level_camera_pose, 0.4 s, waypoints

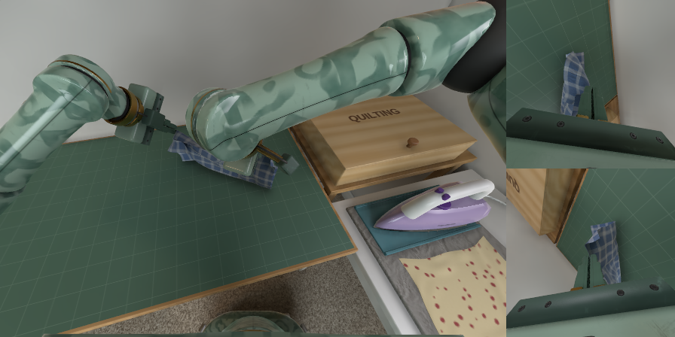R 10 314 297, 21 81 55, -30 58 -75, 2. L -213 315 382, 22 80 55, 30 -60 75, 1. Base. Head 0 52. Camera 1282, 0 78 62, 100 0 0
R502579324521581555470558425002 L447579345522580555530440575001 B500500500 E500500

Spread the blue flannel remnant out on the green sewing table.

R499588316518587545468549419002 L443588337519587546532450581002
